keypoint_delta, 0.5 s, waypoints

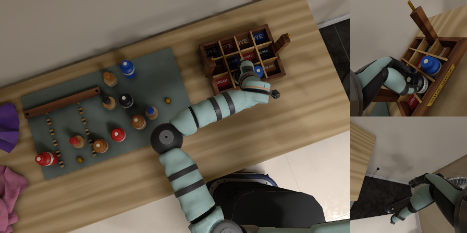R 763 926 93, 0 100 0, 31 0 95, 81, tips 13 -10 103, 18 89 104, 3 90 105. L 235 1088 279, -2 100 -1, 5 0 -100, 28, tips 12 -19 105, 18 -59 105, 3 -60 105. Base. Camera 1978, 0 99 12, 100 0 0

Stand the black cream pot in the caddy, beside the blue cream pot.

R500500500 L499517500501500496500500505t500501500i500499500m500499500 B500500500
